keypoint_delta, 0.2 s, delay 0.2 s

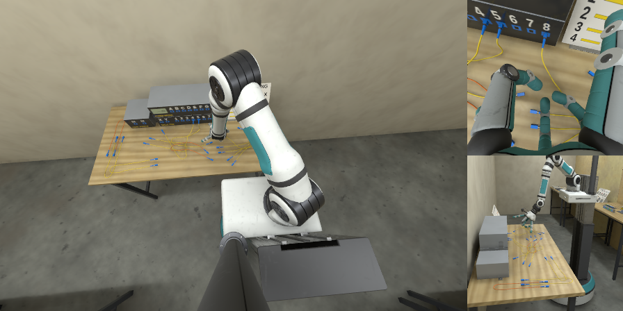R -98 845 561, -10 81 58, 78 43 -46, 24, tips 0 -21 132, 112 -36 130, 12 16 132, -12 16 132, -113 -37 129. Base. Camera 950, 0 91 41, 100 0 0

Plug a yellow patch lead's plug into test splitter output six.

R513495500488537434494519453t500501501i501499499m500501500r500500500l500500500 B500500500
